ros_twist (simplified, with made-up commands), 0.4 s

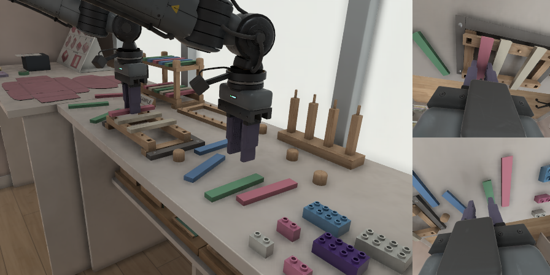R 267 -313 63, 0 0 -100, -9 -100 0, 31. L 232 77 58, 0 0 -100, 0 -100 0, 21. Base. Camera -133 -715 308, 58 73 -36, 79 -61 2

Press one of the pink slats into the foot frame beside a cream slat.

right_twist: {linear: {x: 0.015, y: -0.155, z: -0.028}, angular: {x: -0.01, y: 0.01, z: -0.04}}
right_gripper: {position: 0.031}
left_twist: {linear: {x: 0.000, y: 0.000, z: 0.000}, angular: {x: 0.00, y: 0.00, z: 0.00}}
left_gripper: {position: 0.000}
cmd_vel: {linear: {x: 0.000, y: 0.000}, angular: {z: 0.000}}
